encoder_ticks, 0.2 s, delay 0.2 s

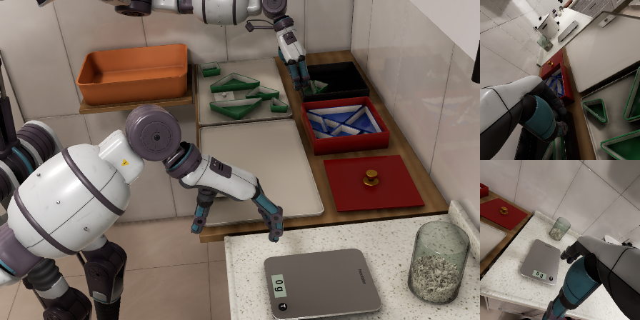R joints 33 35 -35 121 29 -85 31, 597 -122 204, 0 0 -100, 97 26 0, 119, tips 21 -14 152, 30 130 154, 6 130 154. L joints -8 58 17 83 94 -62 -79, 489 685 89, 18 11 -98, -64 77 -3, 15, tips 22 -40 153, 34 -75 154, 9 -75 154. Torso joints 569. Base. Camera 899 -774 864, -32 75 -58, 93 36 -6
2429,2447,1654,3420,2374,1084,2406,119,21,-14,152,30,130,154,6,130,154,1957,2707,2239,2995,3113,1341,1150,15,22,-40,153,34,-75,154,9,-75,154,569,0,0,2048

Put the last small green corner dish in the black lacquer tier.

2430,2446,1652,3419,2373,1082,2406,119,21,-14,152,30,130,154,6,130,155,1886,2648,2289,3047,3194,1249,844,15,22,-40,153,34,-75,155,9,-75,154,569,0,0,2048
